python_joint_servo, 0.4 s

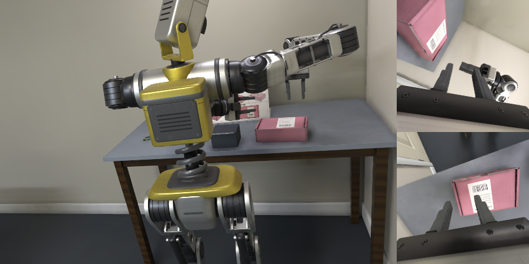R joints 116 70 -119 100 101 -89 38, 404 -379 196, -9 1 -100, 18 98 0, 45. L joints 74 10 -107 112 -21 -47 18, 372 -196 195, 51 -85 -16, 24 -4 97, 40. Torso joints 431. Base. Camera -873 -228 571, 91 21 -35, 15 -97 -17
right.servo_j([2.028, 1.230, -2.070, 1.754, 1.756, -1.552, 0.661])
right.gripper.move(0.045)
left.servo_j([1.283, 0.170, -1.871, 1.957, -0.365, -0.824, 0.308])
left.gripper.move(0.040)
torso.move(0.431)
base.move(0.000, 0.000, 0.000)

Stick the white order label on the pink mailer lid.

finish()
